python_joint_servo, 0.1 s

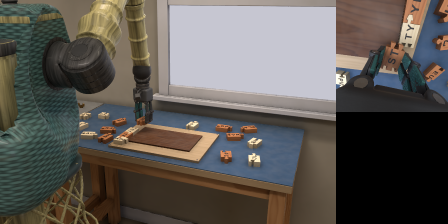R joints 127 -6 5 107 -3 -20 25, 698 -133 81, 0 -1 -100, 25 97 -1, 43. Torso joints 718. Base. Camera -841 -752 678, 90 29 -33, 30 -95 -1
arm.servo_j([2.225, -0.106, 0.092, 1.873, -0.045, -0.348, 0.431])
arm.gripper.move(0.043)
torso.move(0.718)
base.move(0.000, 0.000, 0.000)

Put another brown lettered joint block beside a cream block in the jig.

arm.servo_j([2.209, -0.124, 0.127, 1.847, -0.080, -0.355, 0.383])
arm.gripper.move(0.034)
